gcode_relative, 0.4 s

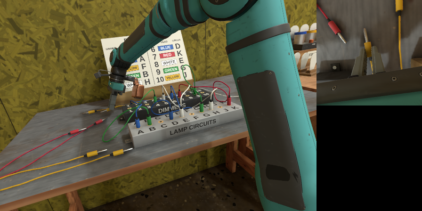R 775 173 35, 5 39 -92, 99 -11 0, 12. Camera 4 355 312, 81 -46 -36, -53 -84 -11

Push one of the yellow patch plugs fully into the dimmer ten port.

G91 G1 X-5.8 Y-16.8 Z84.2 A-12.6 B0.7 C20.9 S0.0
